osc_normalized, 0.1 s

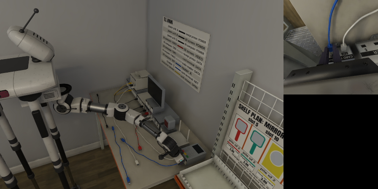R 826 -471 836, 43 0 -90, -1 100 0, 14. Base. Camera 290 -1094 1850, 34 77 -55, 92 -40 0

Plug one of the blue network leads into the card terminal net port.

[0.025, 0.002, 0.001, 0.000, 0.000, 0.000, 1.00, 0.000, 0.000, 0.000]
